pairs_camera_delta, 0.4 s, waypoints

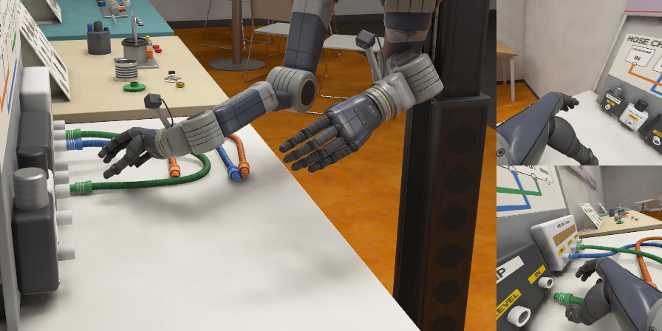R -283 -4 1606, -80 59 11, -22 -46 86, 59, tips 15 10 125, 24 83 126, 6 84 125, -10 40 66, -22 39 59. L 76 -35 1276, -82 47 32, 25 -21 95, 96, tips 15 12 123, 21 -106 124, 4 -106 125, -13 -107 122, -28 -104 102. Base. Camera 609, 0 -94 -34

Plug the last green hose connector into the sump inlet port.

R: position x=-8 y=+8 z=+3 rotation rx=+0.5 ry=+0.9 rz=-1.4 grip=-10 thumb thumb_x=+0 thumb_y=+5 thumb_z=+0 index index_x=+0 index_y=-5 index_z=+0 middle middle_x=+0 middle_y=-5 middle_z=+0 ring ring_x=+0 ring_y=+0 ring_z=+0 little little_x=+1 little_y=+0 little_z=+0 | L: position x=+0 y=+0 z=+0 | base forward=+0 left=+0 turn_left=+0.0
